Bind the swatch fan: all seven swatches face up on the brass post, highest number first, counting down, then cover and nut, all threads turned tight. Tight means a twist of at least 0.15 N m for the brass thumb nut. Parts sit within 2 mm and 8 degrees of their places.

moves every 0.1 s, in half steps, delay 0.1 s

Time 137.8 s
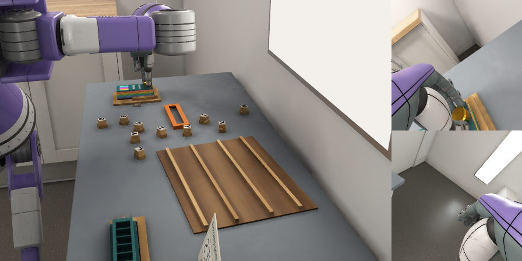C526 R369562410500600500519500402096t515488623i521606624m504606625r487607622e295516404 L455618586500600500504500400019t516470624i524436625m507435625r490458557e483558495

L499500502500594500500
L499500502500600500500
L499500502498600499500
L500500500498600499500
L500500500499600498500e463492589
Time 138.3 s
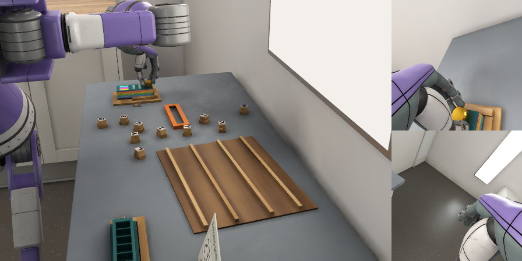C526 R369562410500600500519500402096t515488623i521606624m504606625r487607622e295516404 L455618586499600500424499435019t516470624i524436625m507435625r490458556e478558516

L500500500498602499500
L500500500498600499500
L500500500496594499500
L500500500496586499500
L500500500498564499500
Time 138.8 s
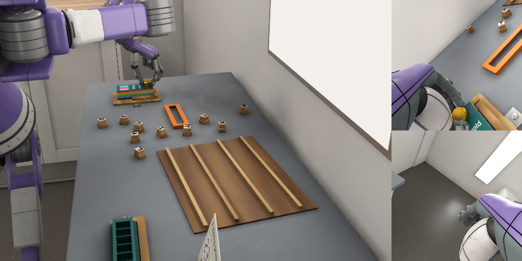C526 R369562410500600500519500402096t515488623i521606624m504606625r487607622e295516404 L455618586500600500402500519019t516470624i524436625m507435625r490458556e468558534

L500500500500544500500
L500500500500524500500
hold
hold
L500500500500484500500t499490498m500505499r500499500
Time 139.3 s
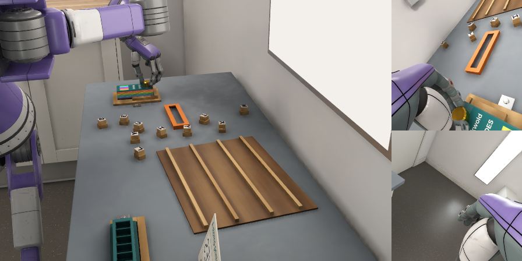C526 R369562410500600500519500402096t515488623i521606624m504606625r487607622e295516404 L455618587500600500408500540019t516470624i524436625m507435625r490458556e466558537

L500500500500466500500t500496499i500502499m500502499
L501500498500448500500t501500500i500499500m500500499r500501500
L501500498500432500500t501501500i500498500m500499500r500501500
L501500498500414500500t501501500i500498500m500499500
L501500498500402500500t501502500i500497500m500498500
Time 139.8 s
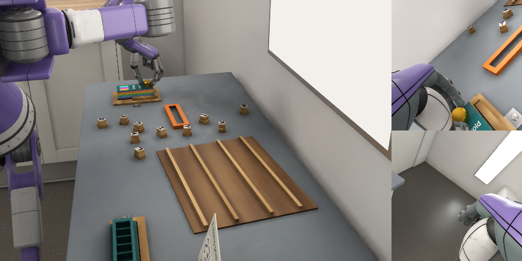C526 R369562410500600500519500402096t515488623i521606624m504606625r487607622e295516404 L455618586500600500401500486024t515472625i524434625m507433625r490458556e471558529

L501498498500396500500t501503500i500497500m500497500
L500498500500398500500
L502500501500398500500t500502500m500499500r500501502
L502500499499398502500r500501505
L502500499499400502500r500501508
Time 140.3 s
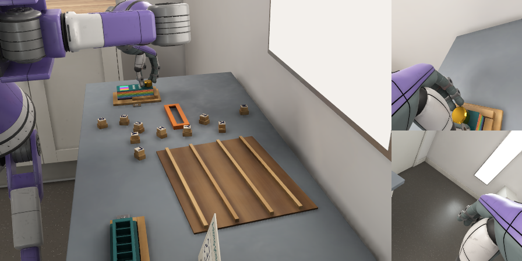C526 R369562410500600500519500402096t515488623i521606624m504606625r487607622e295516404 L455618586500600499457499410029t516475625i524431625m507431625r490459558e481558506

L502500501501404502500r500501506e511510420
L502500501501412502500r500501505
L504500501501422502500
L504500501500424500500
L504500501500422500500
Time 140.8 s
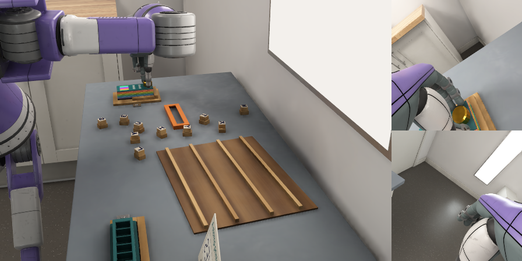C526 R369562410500600500519500402096t515488623i521606624m504606625r487607622e295516404 L455618586501600499537499407029t516475625i524431625m507431625r490460566e483559492

L501500502500420500500
L501500502500414500500
L499498502499406502500
L498498501499398502500
L498500501502396501500
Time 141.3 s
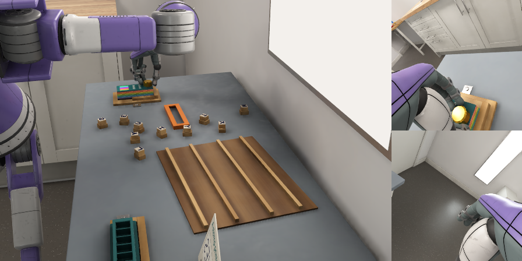C526 R369562410500600500519500402096t515488623i521606624m504606625r487607622e295516404 L455618586500600499594499467030t516475625i524431625m507431625r490460566e482559503

L499500502502396501500
L499500502498396499500
L498500501499400498500
L498502501499408498500
L500502500498426499500
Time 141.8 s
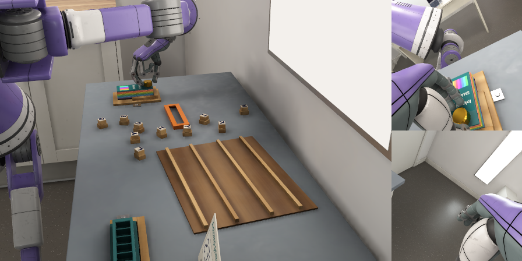C526 R369562410500600500519500402096t515488623i521606624m504606625r487607622e295516404 L455617587500600501582500557030t516475625i524431625m507431625r490460566e473556527

L500502500498446499500
L500502500501466498500
hold
hold
L500500500
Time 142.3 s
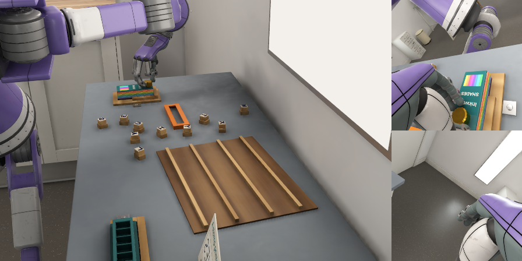C526 R369562410500600500519500402096t515488623i521606624m504606625r487607622e295516404 L455618587500600500563500577030t516475625i524431625m507431625r490460566e469556533

hold
L500500500498504499500t499494500i500504500m500505500
L500500500500510500500
L500500500500524500500t500494500i500504500m500505500
L500500500500540500500t500500499i500505500m499500500
L502500499500560500500
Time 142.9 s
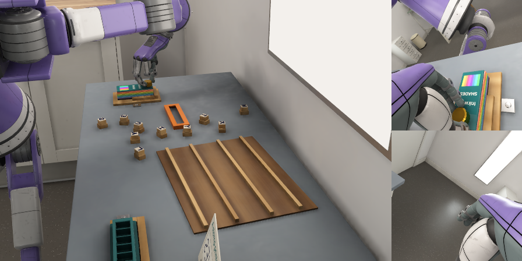C526 R369562410500600500519500402096t515488623i521606624m504606625r487607622e295516404 L455617587500600500573500568022t515471625i524435625m507435626r490460566e471557530

L502500499500578500500t500495499i499500500m500502499
L502500499500592500500t500489498i499501499m500505499r500499499
L502500499502598501500t500485497i499504498m500506498r500500497
L501500498502600501500i499506498m500506498
L500500500502598501500m500507498r500500497
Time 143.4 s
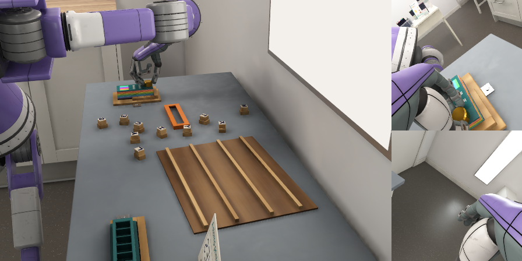C526 R369562410500600500519500402096t515488623i521606624m504606625r487607622e295516404 L456618586501600500600499495020t516470625i524435625m506435625r490460564e481558508

L500500500502598501500r500500497
L500500500502596501500r500500497
L498500499501590502500
L498500499501582502500r500499497e502502473
L498500499499580502500
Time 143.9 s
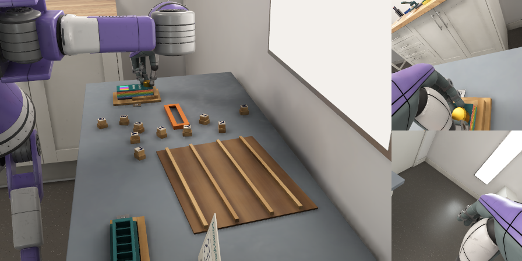C526 R369562410500600500519500402096t515488623i521606624m504606625r487607622e295516404 L455618586501600500566499425020t516470625i523435625m506435626r490460560e483559494

L498500499500580500500
L498500499500578500500r500499498
L500500500500582500500
L499502502500590500500
L499500502500596500500m500507497r499499499
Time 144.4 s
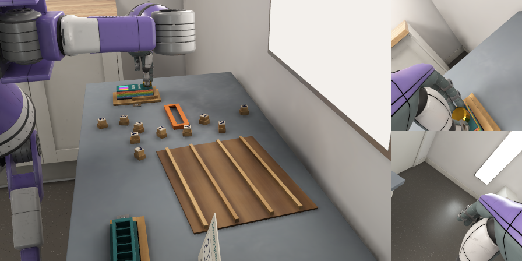C526 R369562410500600500519500402096t515488623i521606624m504606625r487607622e295516404 L455618586500600500488500401020t516470625i523435625m506435626r490458556e482559500

L499500502498602499500
L501502502498600499500
L501500502499602498500
L500500500497600497500
L500500500496600499500e460490578
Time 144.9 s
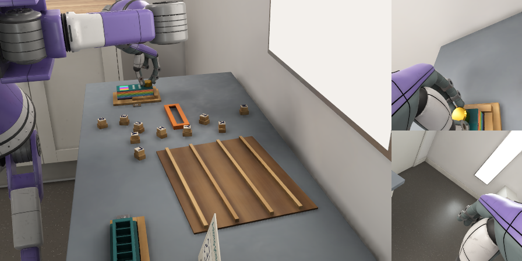C526 R369562410500600500519500402096t515488623i521606624m504606625r487607622e295516404 L455618587499600501413500451020t516470625i523435625m506435625r489457555e475558523

L500500500498598499500
L500500500498588499500
L500500500496576499500
L500500500496556499500
L501500498498536499500
